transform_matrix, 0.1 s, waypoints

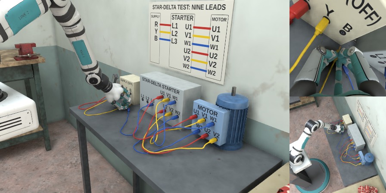R 732 178 20, 68 -13 -72, -40 -89 -21, 6, tips 0 -11 140, 8 -4 138, 5 7 138, -4 12 141, -12 -9 141. Base. Camera -56 -674 493, 69 63 -35, 68 -74 0
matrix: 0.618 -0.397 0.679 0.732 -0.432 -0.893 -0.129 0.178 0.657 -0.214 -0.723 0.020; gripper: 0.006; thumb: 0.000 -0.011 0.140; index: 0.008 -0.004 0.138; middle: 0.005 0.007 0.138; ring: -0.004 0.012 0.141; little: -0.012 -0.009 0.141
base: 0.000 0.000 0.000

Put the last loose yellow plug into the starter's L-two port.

matrix: 0.618 -0.397 0.679 0.733 -0.432 -0.893 -0.129 0.178 0.657 -0.214 -0.723 0.020; gripper: 0.000; thumb: 0.000 0.001 0.132; index: -0.009 0.002 0.124; middle: -0.006 -0.008 0.124; ring: 0.006 -0.009 0.123; little: 0.010 0.005 0.122
